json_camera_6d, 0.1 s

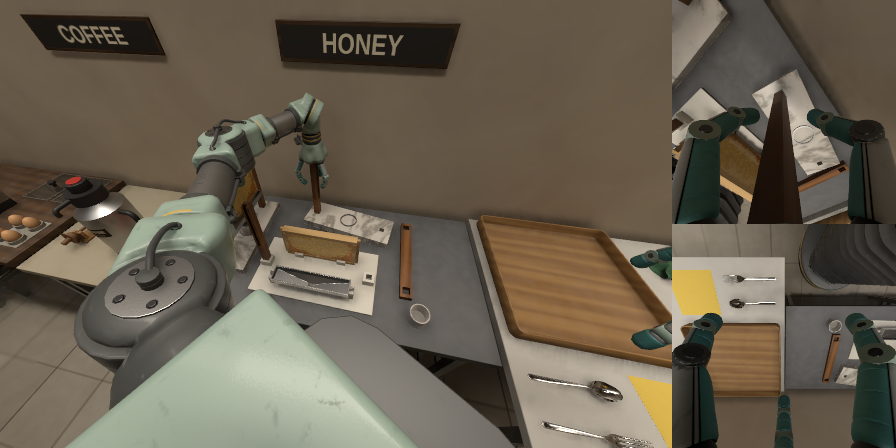R 435 113 274, 0 68 73, -75 -48 45, 142, tips 0 -82 147, 71 41 147, -71 41 147. L -73 -162 814, 1 67 75, 34 -70 62, 63, tips 0 38 146, 34 -20 147, -35 -20 146. Base. Head 41 47. Camera 676, 0 -68 -73
{"right": {"position": [0.435, 0.113, 0.274], "rotation": [-0.660, 0.551, -0.510, -0.751, -0.484, 0.450], "gripper": 0.142, "thumb": [0.000, -0.082, 0.147], "index": [0.071, 0.041, 0.147], "middle": [-0.071, 0.041, 0.147]}, "left": {"position": [-0.073, -0.162, 0.814], "rotation": [-0.939, -0.248, 0.240, 0.345, -0.703, 0.622], "gripper": 0.063, "thumb": [0.000, 0.038, 0.146], "index": [0.034, -0.020, 0.147], "middle": [-0.035, -0.020, 0.146]}, "base": [0.000, 0.000, 0.000], "head": [0.722, 0.821]}

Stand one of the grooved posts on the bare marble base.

{"right": {"position": [0.436, 0.112, 0.274], "rotation": [-0.660, 0.550, -0.511, -0.751, -0.484, 0.449], "gripper": 0.142, "thumb": [0.000, -0.082, 0.147], "index": [0.071, 0.041, 0.147], "middle": [-0.071, 0.041, 0.147]}, "left": {"position": [-0.074, -0.166, 0.811], "rotation": [-0.938, -0.250, 0.239, 0.345, -0.702, 0.623], "gripper": 0.065, "thumb": [0.000, 0.039, 0.146], "index": [0.035, -0.020, 0.146], "middle": [-0.035, -0.020, 0.146]}, "base": [0.000, 0.000, 0.000], "head": [0.721, 0.821]}
